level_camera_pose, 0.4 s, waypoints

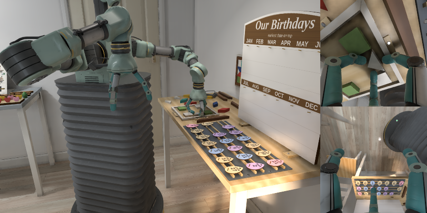R -124 210 742, 0 100 0, 28 0 96, 142, tips 0 -82 147, 71 41 147, -71 41 147. L 197 453 1237, 0 100 2, 23 2 -97, 39, tips 0 30 133, 23 -13 132, -23 -13 132. Base. Camera 468, -1 31 95, 100 4 0
R469553435500600500528500596142t500500500i500500500m500500500 L549613559500600502523502403039t500500500i500500500m500500500 B500500500

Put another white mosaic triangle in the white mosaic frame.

R469553436500600500528500596142 L549610560500600502523502403043i502499500m497499500
